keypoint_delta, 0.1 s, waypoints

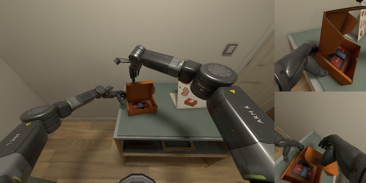R -31 345 541, 0 100 1, -19 -1 98, 44, tips 15 17 124, 21 76 125, 4 76 126, -13 77 121, -28 78 110. L -85 535 513, 65 72 -26, -37 0 -93, 80, tips 15 1 124, 21 -94 125, 4 -94 125, -12 -95 122, -27 -95 107. Base. Head 0 38. Camera 1397, 0 65 76, 100 0 0

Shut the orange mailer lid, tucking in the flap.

R503516488499502512501499504t500500500i500500500r500500500l500500500 L501499499500502506496502498t500500500i500500500m500500500r500500500l500500500 B500499500 E496499
